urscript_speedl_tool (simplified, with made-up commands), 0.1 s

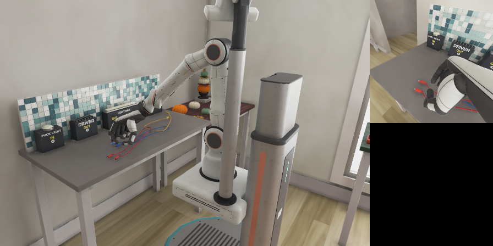R -306 562 1188, -16 90 -41, -93 0 36, 8, tips 25 45 155, 25 88 157, 9 61 105, -14 57 94, -30 56 84. Base. Camera 615, 1 35 94, 100 -2 0

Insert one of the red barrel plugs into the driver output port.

speedl(in_tool([0.022, 0.002, 0.126, 0.03, 0.00, -0.04]), a=5)
rq_move(239)
set_thumb([0.000, 0.000, 0.000])
set_index([0.000, 0.000, 0.000])
set_middle([0.000, 0.000, 0.000])
set_ring([0.000, 0.000, 0.000])
set_little([0.000, 0.000, 0.000])
set_base([0.000, 0.000, 0.00])
